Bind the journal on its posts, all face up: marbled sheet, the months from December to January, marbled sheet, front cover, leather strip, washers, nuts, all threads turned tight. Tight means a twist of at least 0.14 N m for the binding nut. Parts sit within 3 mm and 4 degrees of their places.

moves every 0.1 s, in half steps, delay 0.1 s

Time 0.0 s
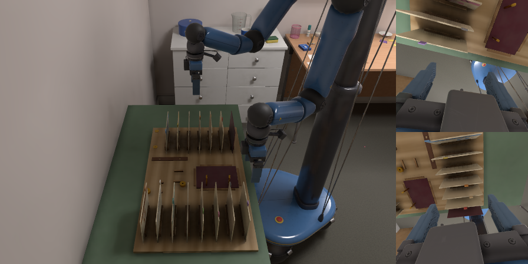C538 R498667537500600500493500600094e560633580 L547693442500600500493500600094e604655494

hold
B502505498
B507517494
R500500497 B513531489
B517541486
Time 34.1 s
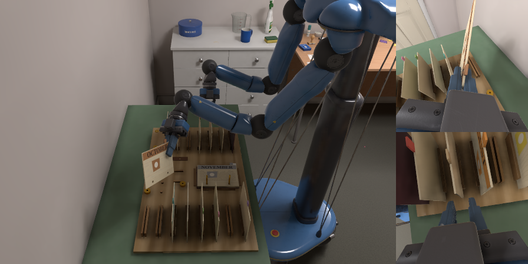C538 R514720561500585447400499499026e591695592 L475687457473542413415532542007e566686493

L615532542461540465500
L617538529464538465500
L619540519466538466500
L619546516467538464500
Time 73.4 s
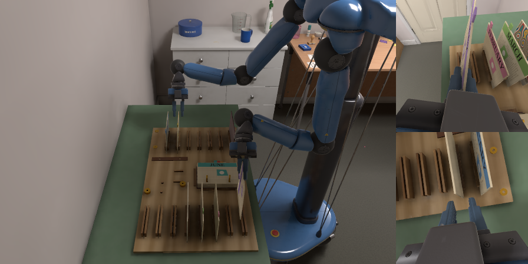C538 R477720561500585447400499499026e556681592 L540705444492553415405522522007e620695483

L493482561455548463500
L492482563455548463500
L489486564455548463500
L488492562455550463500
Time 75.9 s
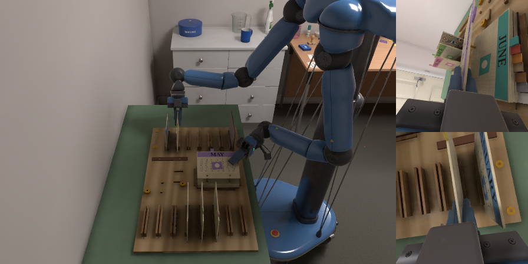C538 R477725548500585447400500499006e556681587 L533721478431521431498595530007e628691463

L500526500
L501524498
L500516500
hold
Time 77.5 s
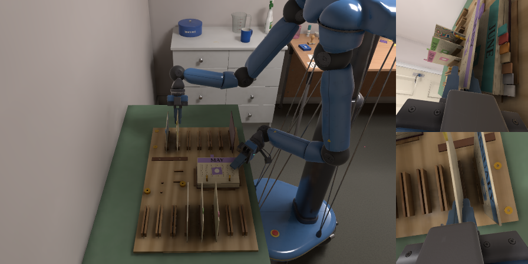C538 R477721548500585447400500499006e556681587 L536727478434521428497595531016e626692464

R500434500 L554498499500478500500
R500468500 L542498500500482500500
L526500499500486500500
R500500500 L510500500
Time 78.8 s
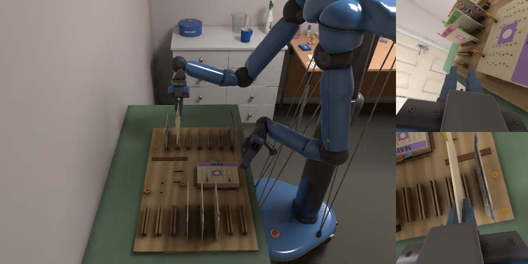C538 R479709545500583444400503505006e556681586 L545716470456524413477590536027e626692465

R574488396474546471500 L447450409531456539500
R575488394472548470500 L443456408531456539500
R575490394470550469500 L442456409530456541500
R574490396469550468500 L442454409530456541500
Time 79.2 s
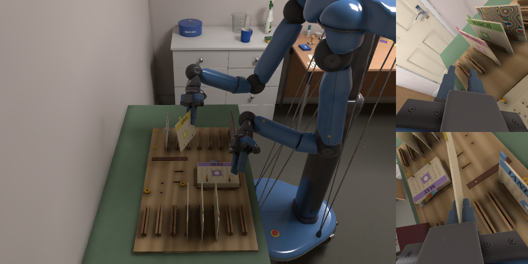C538 R495706523494572431410526536006e572689583 L534705450479536409441569542027e622695479

R575492398468550465500 L441462407531458539500
R576494400467550467500 L440472406533458540500
R575494398469546471500 L434486406533458540500
R573492397471544472500 L431496407534458539500
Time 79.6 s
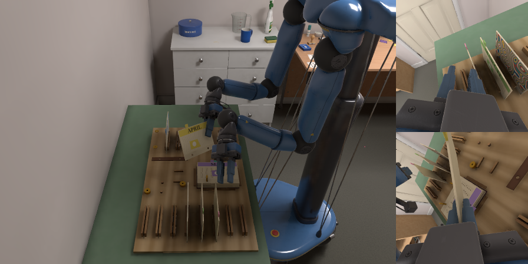C538 R511705500481558421439557556006e590694583 L522697430495554416412537529027e599696484

R571496401468542472500 L435502412533462536500
R569504409464542475500 L441504421530466534500
R553524442463540476500 L458504445521476525500
R536542477463536479500 L475502470512486514500
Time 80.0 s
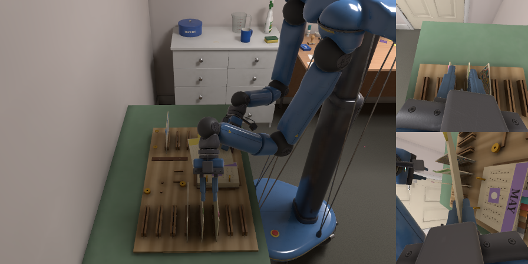C538 R527704478465544417473580554006e600696585 L508697410501572430400507506027e576690474

R527550497464532482500 L484500484507492507500
R517548507470524486500 L491500491504496505500
R509542511480516491500
R503524507489508495500
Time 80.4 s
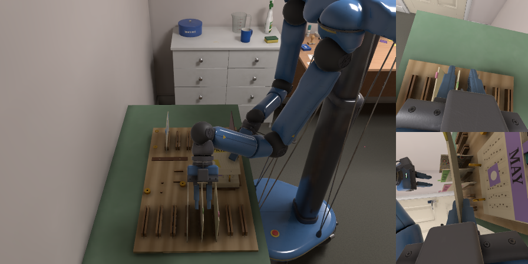C538 R533714476450529418496594535006e605696592 L504698405500576435400499499027e571687470

hold
R500500500
hold
hold
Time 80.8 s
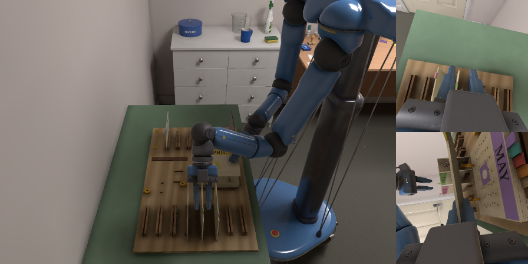C538 R534717477448526419499595531006e606696593 L504698405500576435400499499027e571687470

R499502502
R497504500
R497508500
R500512500
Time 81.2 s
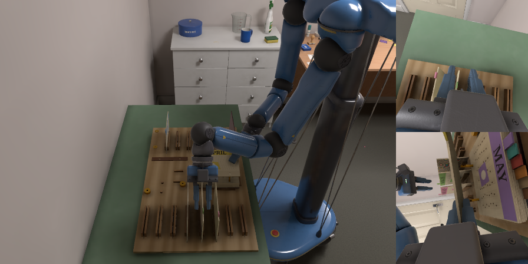C538 R533718477448526419499595531006e606696593 L504698405500576435400499499027e571687470

R500514500
R500516500
R500520500
R500522500
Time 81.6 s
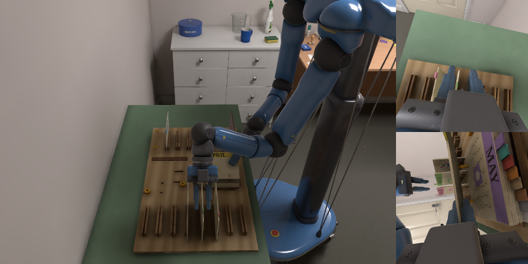C538 R533722477448526419499595531006e606696592 L504698405500576435400499499027e571687470

R502522501
R500522500
R500514500
hold
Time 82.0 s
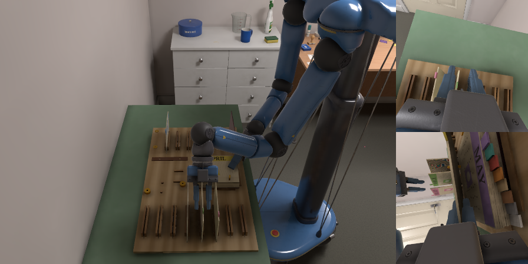C538 R533727477448526419499595531006e605696592 L504698405500576435400499499027e571687470

hold
R500500500500500500510 L501508520
R500500500500500500509 L499518543
L498532565
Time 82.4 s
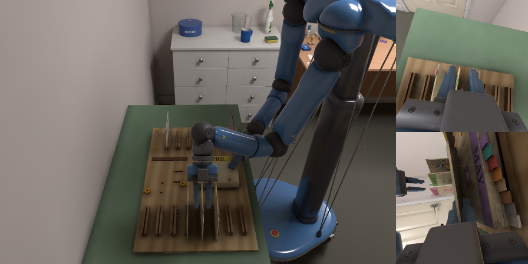C538 R533727477448526419499595531009e605696592 L504699408500576436400499499027e571687470

L498546579
L498558582
R503498502500498500500 L500566576
R513498506500496500500 L500570562
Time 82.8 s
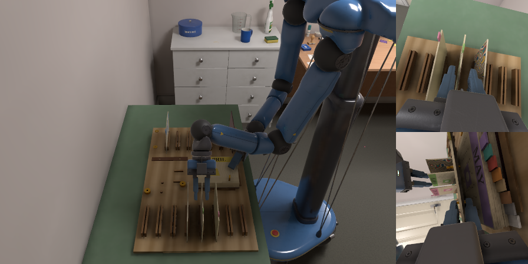C538 R533727477448526419499595531015e605696592 L503710425500576435400499499027e577690477

R526500511500492500500 L500566549500500500491
R541500519500486500500 L500550534
R549498525500484500500 L501530520
R544498521500486500500 L501514508
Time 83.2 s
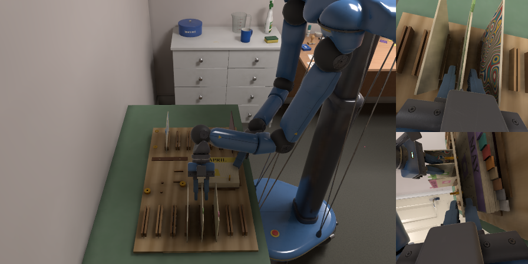C538 R540727481455526415497595531015e608696596 L503723435500576435400499499019e581692481

R534500514500490500500
R519500508500494500500
hold
L498500499
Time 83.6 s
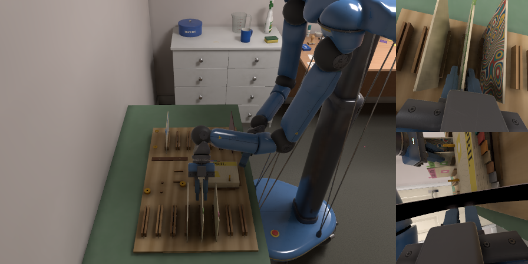C538 R546727484460526412495595530015e612695601 L503724435500576435400499499018e582692482

L500500500502500501483
hold
hold
hold
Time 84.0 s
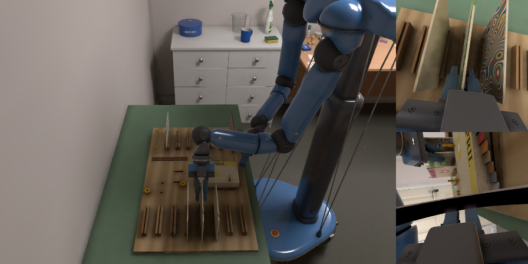C538 R546727484460526412495595530015e612695601 L503724435500577436400499499018e582692481

hold
hold
L498496499
L500480500
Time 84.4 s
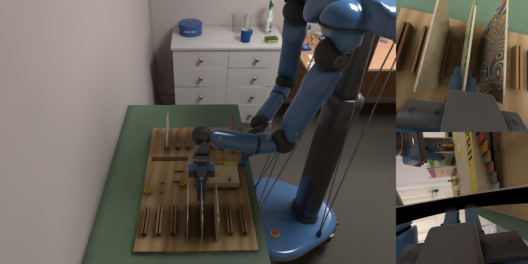C538 R546727484460526412495595531015e612695601 L503724435500577436400499499007e582692481

L500460500
L500438500
L500426500
L500450500
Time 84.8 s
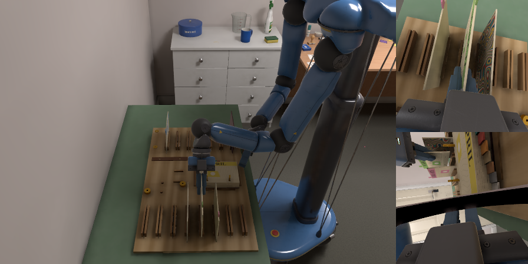C538 R546727483460526412495595530015e612695601 L503714435499577436400498499007e580692481

hold
hold
L500500500
R502496501500500500511
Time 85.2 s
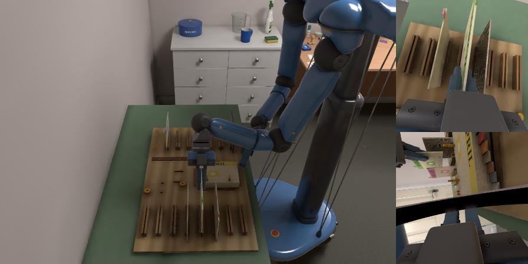C538 R546727483460526412495595531015e612695601 L503710435500577436400499499007e578691481

R506480502503498502500
R509460504509492504500
R510430514521482512500
R506406529533474519500
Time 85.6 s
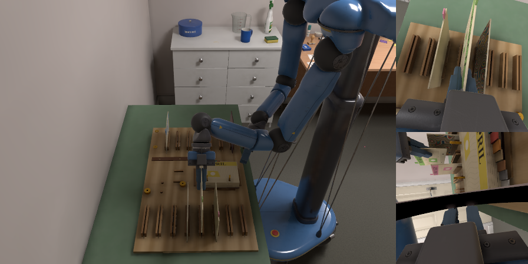C538 R547720484463530412491593535026e612695602 L503710435500577436400499499007e578691481

R481404548539468525500
R452418564538464529500 L500498503498502499500
R423450573532464530500 L503488510493506495500
R403482581526466529500 L507476522484512491500
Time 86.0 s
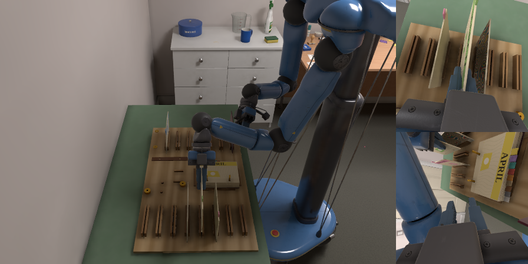C538 R541701496477548415463576553026e612695599 L503709436499576435400499500007e578691481

R400502586521468525500 L512466545470522484500
R402514590521468525500 L517462566457534477500
R407524596521468525500 L517468576455542473500
R411530598521466525500 L517476576455548470500
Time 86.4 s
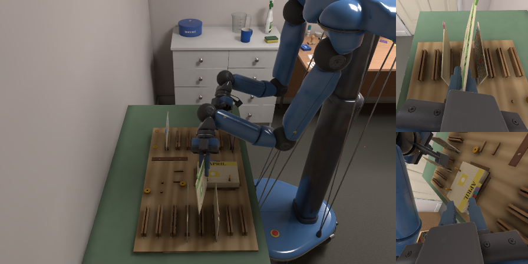C538 R519703515486559420436556552026e600696589 L506702447493558419403515519007e584693486

R412532600524466525500 L526490570457550464500
R411532598524466525500 L535504562459552461500
R411532598523466523500 L548512554460552457500
R409530597521466525500 L561516546458550453500
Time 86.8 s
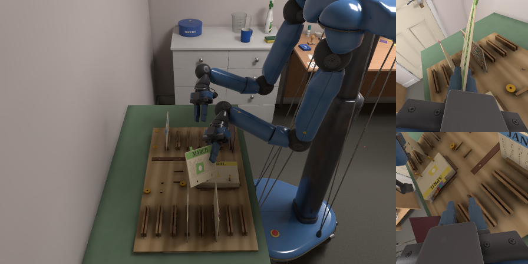C538 R500710537495570428415535540026e582693588 L513701462472534411425550543007e600696487

R406528598521464525500 L571520538457548450500
R404528594521464525500 L572528534457546447500
R397530572521462525500 L559546537461546448500
R396530546520462527500 L545560540469544451500
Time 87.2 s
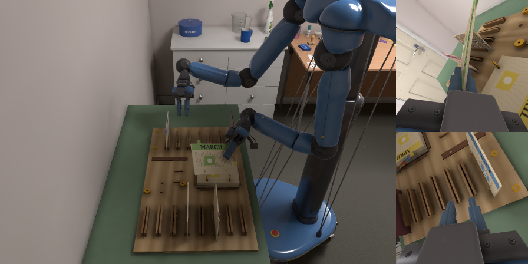C538 R480716558499579439403513519026e562685592 L527706471449521416469586540007e620695475

R418522515515470520500 L527558531478534462500
R447512495510480514500 L513546519489522477500
R475504490504490508500 L507526510495510489500
R493500495
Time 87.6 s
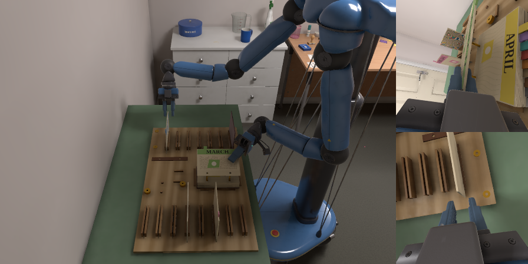C538 R464720561500585447400500499026e545673592 L533717477436523426499595531007e626692466

hold
hold
L498502499502498501500
L496506499
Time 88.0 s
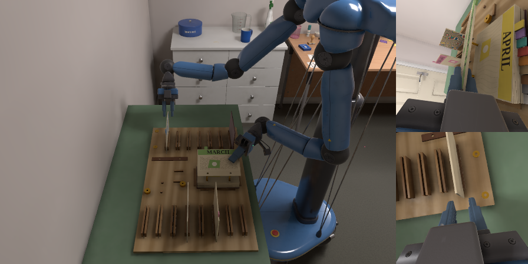C538 R464720561500585447400499499026e544672592 L533717478436523426500595530007e626692465

L497510500500498500500
L500512500
L500514500
L500516500
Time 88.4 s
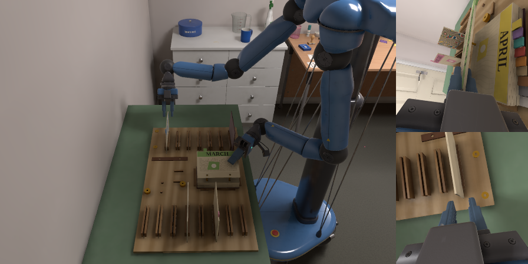C538 R464720560500585447400499499026e544672592 L532720478437523426499595530007e626692466

L500518500
L500520500
L501520498
L501518498501500498500
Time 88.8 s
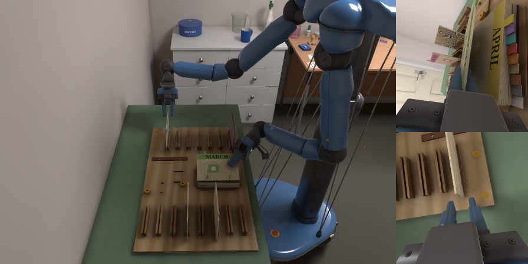C538 R464720560500585447400499499026e544672592 L532724478437523426499595531007e625693467

L501512498
hold
hold
L500500500500498500510
L500500500500498500509
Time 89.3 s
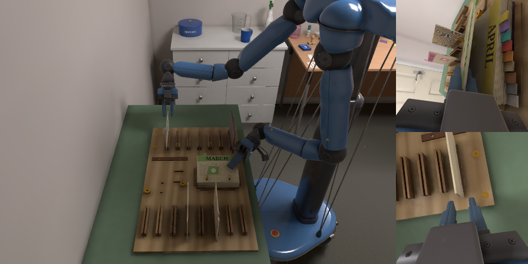C538 R464720560500585447400499499026e544672592 L532726478437524426500595531007e625693467

hold
L501500498500500500500
hold
hold
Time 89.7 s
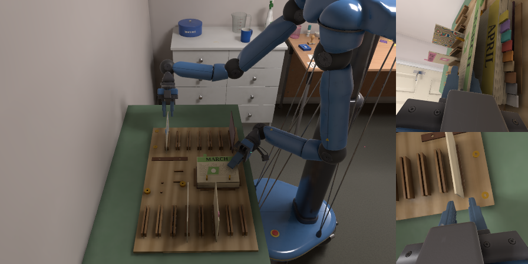C538 R464720560500585447400499499026e544672592 L532726478437524426499595531016e625693467

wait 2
L512498504500498500500
L527498507500496500500
L543500508500494500500
L551500511500492500500
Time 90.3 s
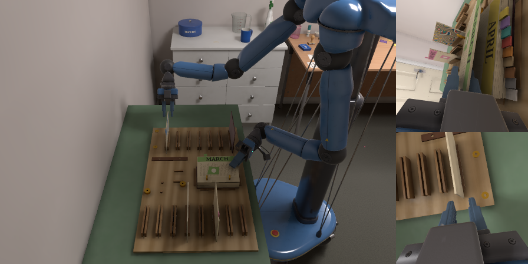C538 R464720560500585447400499499026e544672592 L535726478438524425499595531016e624692466

L546500511500492500500
L534496507500494500514
L520482499503492502500
L508462489507488507500
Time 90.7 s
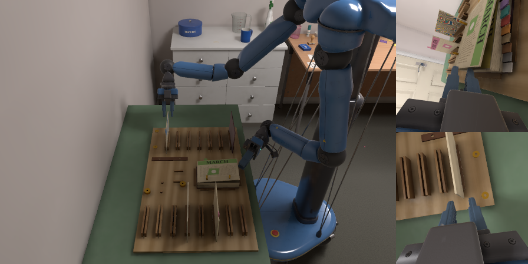C538 R464720560500585447400499499026e544672592 L545726481442524422497595531016e622692462

L498438469518474520500
L488426452530458534500
L469452451539448542500
L450486457542444547500
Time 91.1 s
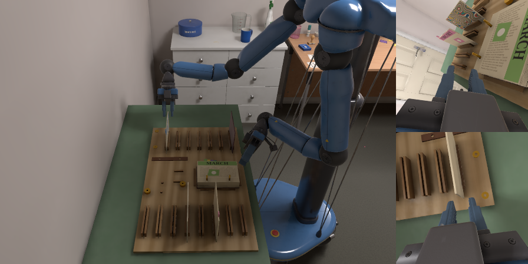C538 R464720560500585447400499499026e544672592 L545714474455528415477588541030e625692465

L442506461543440550500
L442512464544440548500
L443512462542440547500
L445514461542440547500
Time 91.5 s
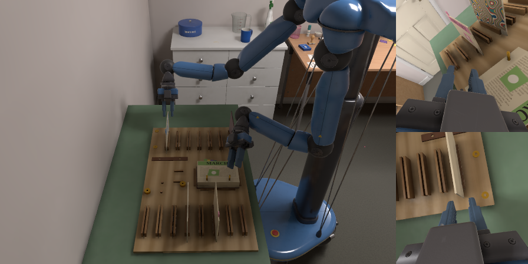C538 R464720561500585447400499499026e544672592 L533713465481545413430556544030e615696480

L443516462542440547500
L442518464541442546500
L449520454535450540500
L460522442527462531500
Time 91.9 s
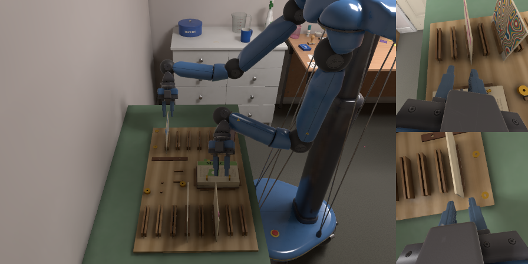C538 R464720560500585447400499499026e544672592 L521717457499568426402515516030e598696486

L479524429514480518500
L496524423505496506491
L504520436
L503514458498502499470
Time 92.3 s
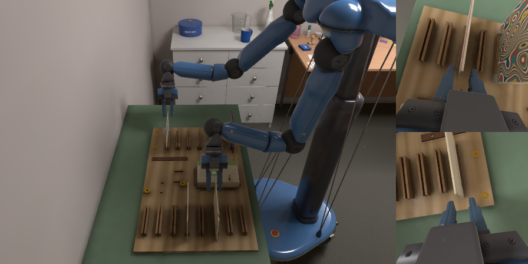C538 R464720560500585447400499499026e544672592 L515722441501577436400499498030e593695483

L501508478
hold
hold
L502496501
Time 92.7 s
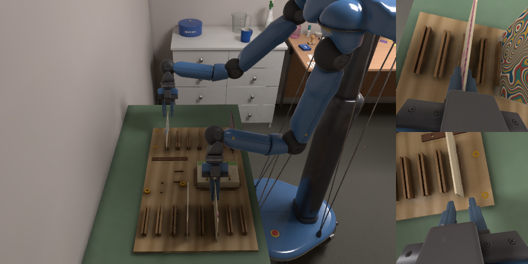C538 R464720560500585447400499499026e544672592 L516724435501577436400499498007e593695482

L502482501
L500460500
L500436500
L500426500
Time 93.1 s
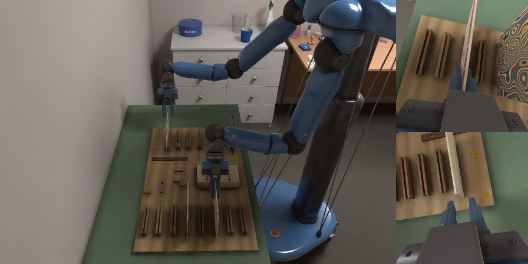C538 R464720560500585447400499499026e544672592 L516720436500577436400499499007e592695482

L500452500
L500484500
hold
hold
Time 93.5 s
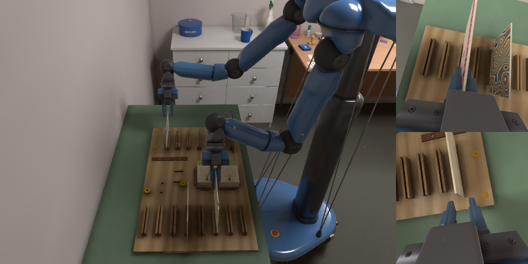C538 R464720560500585447400499499026e544672592 L516710436500577436400499499007e589694482

L506494509492510494500
L515490520483522483500
L523494536472538470500
L530500548462552461500
